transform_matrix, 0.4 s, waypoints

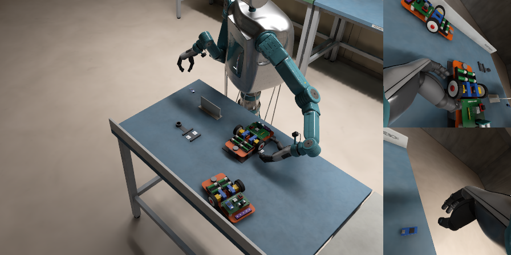R 390 -90 123, 7 6 -100, 89 -45 3, 21, tips 15 29 124, 24 65 125, 6 65 125. L 184 564 65, 25 -93 -27, -76 -36 54, 75, tips 15 -2 124, 24 -92 126, 6 -92 125. Base. Camera 896 1642 1389, -21 -69 -69, -95 30 0
right matrix: 0.445 0.893 0.067 0.390 0.891 -0.449 0.065 -0.090 0.087 0.031 -0.996 0.123; gripper: 0.021; thumb: 0.015 0.029 0.124; index: 0.024 0.065 0.125; middle: 0.006 0.065 0.125
left matrix: 0.602 -0.757 0.254 0.184 -0.062 -0.362 -0.930 0.564 0.796 0.545 -0.265 0.065; gripper: 0.075; thumb: 0.015 -0.002 0.124; index: 0.024 -0.092 0.126; middle: 0.006 -0.092 0.125
base: 0.000 0.000 0.000

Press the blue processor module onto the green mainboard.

right index: 0.024 0.066 0.125
left matrix: 0.602 -0.757 0.254 0.183 -0.061 -0.361 -0.931 0.564 0.796 0.545 -0.264 0.074
